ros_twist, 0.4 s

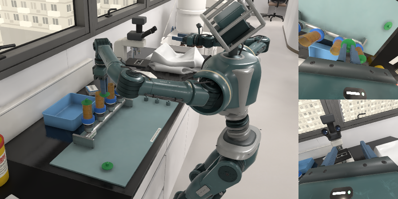R 496 -429 1191, 100 1 -1, 1 -100 1, 72. L 506 285 1094, -1 -1 -100, -31 95 -1, 13. Base. Camera -269 1227 1662, 44 -77 -45, -86 -51 3

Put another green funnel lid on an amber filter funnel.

right_twist: {linear: {x: 0.000, y: 0.000, z: 0.000}, angular: {x: 0.00, y: 0.00, z: 0.00}}
right_gripper: {position: 0.072}
left_twist: {linear: {x: 0.113, y: -0.050, z: 0.048}, angular: {x: 0.00, y: 0.00, z: 0.00}}
left_gripper: {position: 0.000}
cmd_vel: {linear: {x: 0.000, y: 0.000}, angular: {z: 0.000}}
